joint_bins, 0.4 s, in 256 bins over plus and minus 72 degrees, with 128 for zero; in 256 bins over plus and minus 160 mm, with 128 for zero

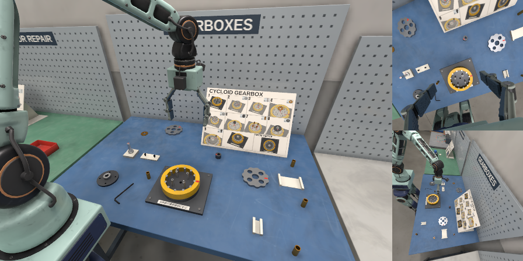R joints -9 23 -45 103 18 62 -38, 440 -203 271, -1 1 -100, -8 -100 -1, 120. Torso joints 441. Base. Camera -81 -398 584, 80 25 -54, 28 -96 -3

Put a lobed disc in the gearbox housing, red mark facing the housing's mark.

153 152 133 111 143 127 112 222 129 128 128 128
